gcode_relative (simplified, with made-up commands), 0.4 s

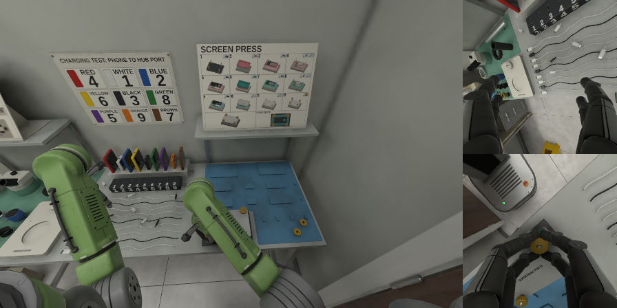R 381 100 70, 0 0 -100, 57 82 0, 0, tips 19 -8 146, 18 8 146, -18 8 146, -18 -8 145. L 418 505 223, 19 47 -86, -26 -82 -50, 126, tips 18 74 147, 18 -74 146, -18 -74 146, -18 74 147. Base. Camera 117 5 717, 74 3 -68, 4 -100 0

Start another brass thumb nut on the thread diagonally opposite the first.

T1 G91 G1 X0.0 Y0.3 Z0.3 A-0.2 B-0.2 C-48.0 S0.0
T1 M100 (thumb) -0.1 -2.5 0.5
T1 M100 (index) 0.0 2.5 1.4
T1 M100 (middle) 0.0 3.4 1.7
T1 M100 (ring) 0.0 -4.3 0.9
